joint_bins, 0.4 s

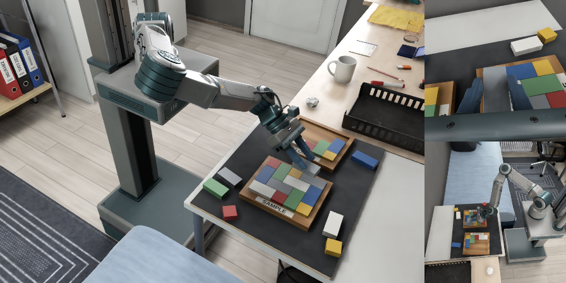R joints 52 77 61 126 -157 65 -69, 622 -22 110, 80 -10 -59, -13 -99 0, 36. Torso joints 558. Base. Camera 797 -791 852, -41 62 -67, 84 55 0

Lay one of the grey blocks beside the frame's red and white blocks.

93 138 134 138 136 167 137 77 129 128 128 128
